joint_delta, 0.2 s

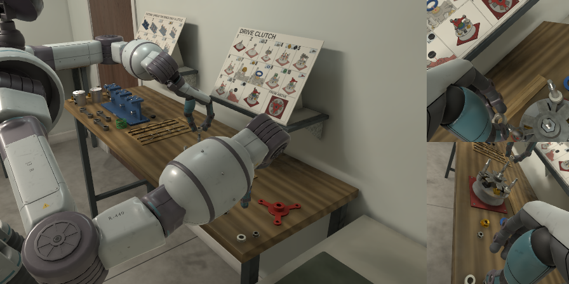R joints -3 70 36 105 105 -83 -55, 495 -569 153, 0 -1 -100, 50 87 -1, 28, tips 21 34 153, 34 82 154, 9 82 154. L joints 110 18 -89 113 52 -85 81, 631 -166 189, 1 0 -100, -97 25 -1, 17, tips 22 -40 154, 33 -77 155, 9 -77 154. Torso joints 490. Base. Camera -63 -1185 702, 54 73 -42, 80 -60 0

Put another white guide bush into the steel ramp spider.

R500500500500500500500499t500499499i500500500m500500500 L500501500501499501499485t499488496i499504499m500507497 B500500500
